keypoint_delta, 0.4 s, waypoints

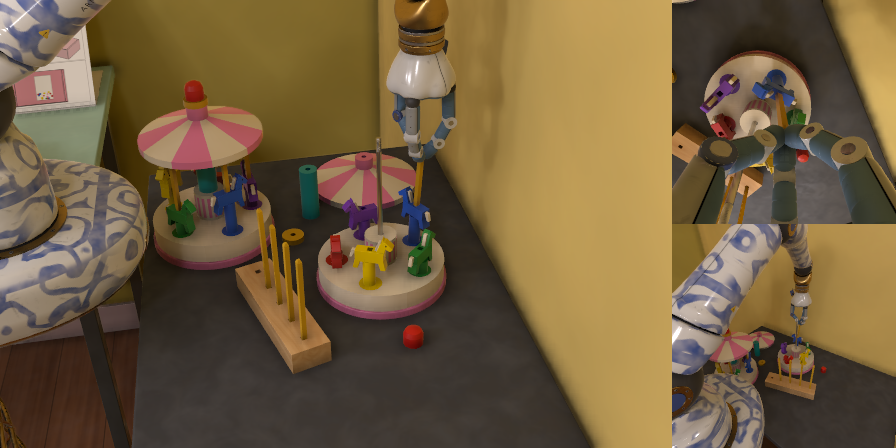R 93 559 1039, 0 100 0, 63 0 -78, 0, tips 0 -7 147, 7 4 147, -6 4 147. Base. Camera 759, -2 55 84, 100 4 0

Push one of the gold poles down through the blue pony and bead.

R495502507496500503502500496t500505497i495497497m506496497 B500500500
